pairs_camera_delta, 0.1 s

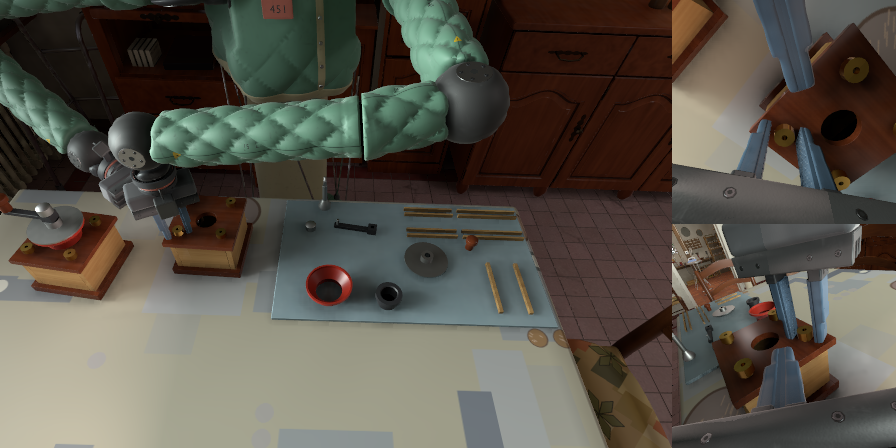R -338 -34 809, 82 56 -16, -54 62 -57, 0. L -306 10 777, -3 66 75, 89 -32 31, 28. Base. Camera 716, 3 -66 -75

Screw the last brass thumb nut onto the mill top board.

R: position x=+6 y=+4 z=-1 rotation rx=+0.0 ry=+0.0 rz=+0.1 grip=+1 | L: position x=+0 y=+0 z=+1 rotation rx=+0.4 ry=-16.8 rz=-19.2 | base forward=+0 left=+0 turn_left=+0.0
